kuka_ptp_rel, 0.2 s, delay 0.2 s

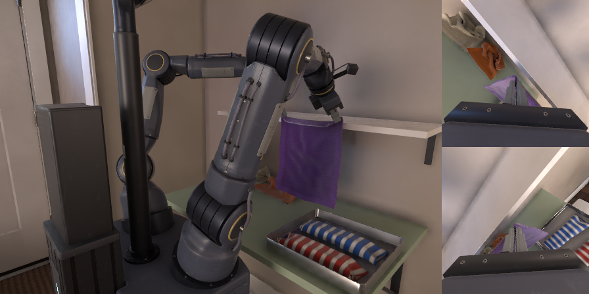R joints -8 7 12 91 -41 49 -105, 547 -197 386, 70 -1 -71, -51 -71 -49, 3. L joints -30 25 17 81 -57 63 -78, 548 7 385, 70 0 -71, 50 -71 49, 3. Torso joints 460. Base. Camera -296 -618 489, 64 74 -22, 75 -66 -1

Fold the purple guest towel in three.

R: PTP_REL {A1 -1.76, A2 0.98, A3 0.58, A4 0.15, A5 -2.06, A6 0.72, A7 3.28}
R: GRIP(1.2)
L: PTP_REL {A1 1.72, A2 -1.95, A3 -0.19, A4 2.07, A5 0.66, A6 -1.49, A7 -1.09}
L: GRIP(1.0)
